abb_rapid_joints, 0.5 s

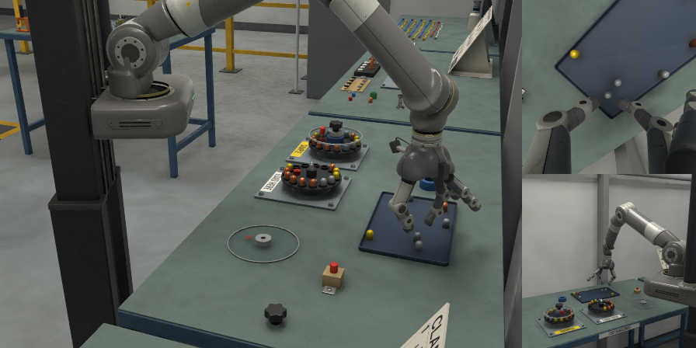R joints 6 56 -24 80 15 56 -80, 671 -233 78, 4 3 -100, 91 41 5, 31, tips 0 -29 176, 30 124 157, 0 26 178, -30 125 157. Torso joints 873. Base. Camera 316 -1314 666, 1 91 -41, 100 -2 0
MoveAbsJ [6.5,56.2,-24.0,80.2,15.0,56.5,-80.0], vmax, fine, tool0;
g_MoveTo 31.5;
Set_thumb [0.0,-28.7,176.1];
Set_index [30.3,124.5,157.1];
Set_middle [0.0,26.1,177.9];
Set_ring [-30.3,124.6,157.0];
Set_torso [873.2];
Set_base [0.0,0.0,0.0];

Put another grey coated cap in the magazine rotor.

MoveAbsJ [7.3,58.5,-23.4,79.0,16.3,54.2,-79.4], vmax, fine, tool0;
g_MoveTo 32.1;
Set_thumb [0.0,-29.4,176.1];
Set_index [30.3,125.4,156.9];
Set_middle [0.0,26.4,178.0];
Set_ring [-30.3,124.9,156.5];
